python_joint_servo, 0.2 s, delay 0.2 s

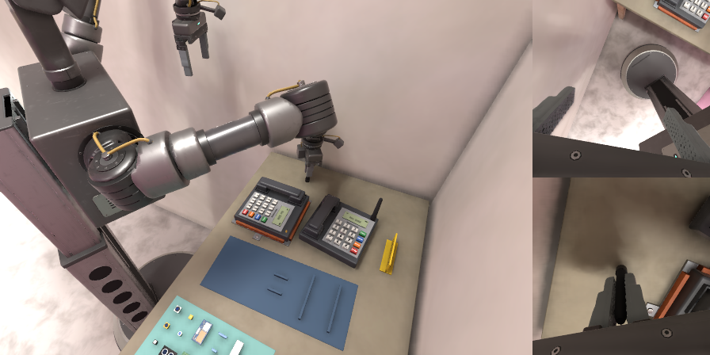R joints 103 19 -125 81 -61 17 1, 598 -215 50, 0 0 -100, -47 -88 0, 11. L joints 148 12 -103 111 -66 52 145, 376 70 394, 0 0 -100, -76 -65 0, 110. Torso joints 744. Base. Camera 74 -733 754, 39 58 -71, 82 -57 -1
right.servo_j([1.791, 0.325, -2.183, 1.414, -1.065, 0.289, 0.014])
right.gripper.move(0.011)
left.servo_j([2.580, 0.218, -1.801, 1.946, -1.152, 0.913, 2.525])
left.gripper.move(0.110)
torso.move(0.744)
base.move(0.000, 0.000, 0.000)

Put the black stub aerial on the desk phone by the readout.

right.servo_j([1.908, 0.383, -2.186, 1.543, -1.093, 0.326, -0.171])
right.gripper.move(0.009)
left.servo_j([2.580, 0.216, -1.800, 1.946, -1.152, 0.914, 2.527])
